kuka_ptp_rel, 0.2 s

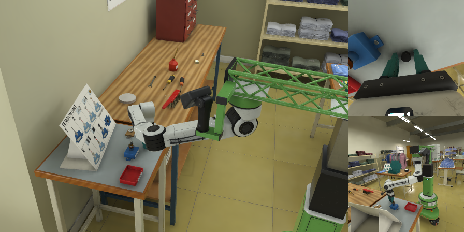R joints -35 80 98 86 -80 -81 135, 824 -97 15, 0 1 -100, -14 -99 -1, 40. Torso joints 447. Base. Camera 154 1249 1171, 30 -78 -54, -93 -38 3

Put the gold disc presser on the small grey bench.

PTP_REL {A1 -1.14, A2 0.76, A3 -0.36, A4 2.84, A5 1.69, A6 1.03, A7 -2.08}
